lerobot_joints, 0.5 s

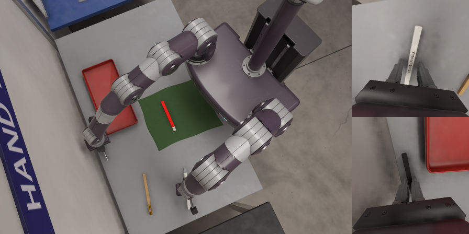R joints 1 78 10 52 -3 34 -76, 604 -205 15, 11 -3 -99, -97 22 -11, 12. L joints 1 51 32 88 0 9 -125, 423 193 18, -1 0 -100, 83 -55 -1, 38. Torso joints 795. Base. Camera 449 173 1462, -13 -18 -98, -78 63 -1
{"right_j1.pos": 1.0, "right_j2.pos": 78.2, "right_j3.pos": 9.5, "right_j4.pos": 51.6, "right_j5.pos": -3.0, "right_j6.pos": 34.4, "right_j7.pos": -75.6, "right_grip.pos": 13, "left_j1.pos": 0.8, "left_j2.pos": 50.9, "left_j3.pos": 31.7, "left_j4.pos": 88.3, "left_j5.pos": 0.5, "left_j6.pos": 9.3, "left_j7.pos": -124.9, "left_grip.pos": 40, "t1.pos": 794.6, "forward.pos": 0.0, "left.pos": 0.0, "turn_left.pos": 0.0}

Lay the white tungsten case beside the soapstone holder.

{"right_j1.pos": 1.0, "right_j2.pos": 78.2, "right_j3.pos": 9.5, "right_j4.pos": 51.6, "right_j5.pos": -2.9, "right_j6.pos": 34.4, "right_j7.pos": -75.7, "right_grip.pos": 0, "left_j1.pos": 0.8, "left_j2.pos": 51.5, "left_j3.pos": 31.7, "left_j4.pos": 87.8, "left_j5.pos": 0.9, "left_j6.pos": 9.2, "left_j7.pos": -125.2, "left_grip.pos": 0, "t1.pos": 794.6, "forward.pos": 0.2, "left.pos": 0.1, "turn_left.pos": 0.0}
